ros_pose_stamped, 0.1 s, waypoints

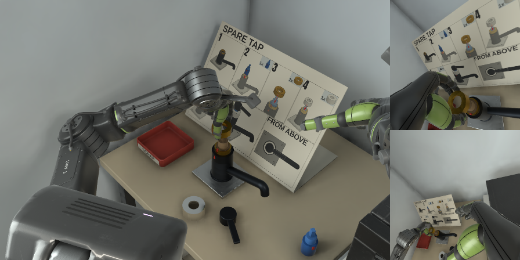R 456 64 492, -17 82 -55, 97 5 -22, 96, tips 15 -12 123, 21 106 124, 4 106 125, -13 107 122, -28 104 102. L 504 420 176, 0 0 -100, -76 -65 0, 42, tips 15 -18 124, 25 -75 126, 6 -75 125, -10 -43 56, -22 -42 51. Base. Camera -17 -296 983, 39 62 -68, 84 -54 -1
right_pose: {position: {x: 0.4564, y: 0.0641, z: 0.4923}, orientation: {x: -0.641, y: -0.601, z: -0.249, w: 0.406}}
right_gripper: {position: 0.0960}
right_thumb: {thumb_x: 0.0149, thumb_y: -0.0120, thumb_z: 0.1231}
right_index: {index_x: 0.0211, index_y: 0.1056, index_z: 0.1242}
right_middle: {middle_x: 0.0039, middle_y: 0.1063, middle_z: 0.1253}
right_ring: {ring_x: -0.0125, ring_y: 0.1067, ring_z: 0.1216}
right_little: {little_x: -0.0282, little_y: 0.1044, little_z: 0.1022}
left_pose: {position: {x: 0.5042, y: 0.4198, z: 0.1760}, orientation: {x: -0.907, y: 0.421, z: 0.001, w: 0.001}}
left_gripper: {position: 0.0425}
left_thumb: {thumb_x: 0.0154, thumb_y: -0.0177, thumb_z: 0.1244}
left_index: {index_x: 0.0245, index_y: -0.0754, index_z: 0.1257}
left_middle: {middle_x: 0.0062, middle_y: -0.0749, middle_z: 0.1253}
left_ring: {ring_x: -0.0101, ring_y: -0.0431, ring_z: 0.0558}
left_little: {little_x: -0.0220, little_y: -0.0417, little_z: 0.0508}
base: {forward: 0.0000, left: 0.0000, turn_left: 0.000}

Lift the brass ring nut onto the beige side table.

right_pose: {position: {x: 0.4559, y: 0.0646, z: 0.4924}, orientation: {x: -0.641, y: -0.602, z: -0.250, w: 0.406}}
left_pose: {position: {x: 0.4947, y: 0.4387, z: 0.1810}, orientation: {x: -0.904, y: 0.427, z: 0.005, w: -0.001}}
left_gripper: {position: 0.0275}
left_thumb: {thumb_x: 0.0162, thumb_y: -0.0320, thumb_z: 0.1222}
left_index: {index_x: 0.0232, index_y: -0.0682, index_z: 0.1245}
left_middle: {middle_x: 0.0062, middle_y: -0.0680, middle_z: 0.1240}
left_ring: {ring_x: -0.0102, ring_y: -0.0434, ring_z: 0.0556}
left_little: {little_x: -0.0210, little_y: -0.0404, little_z: 0.0518}
base: {forward: 0.0002, left: 0.0002, turn_left: 0.001}
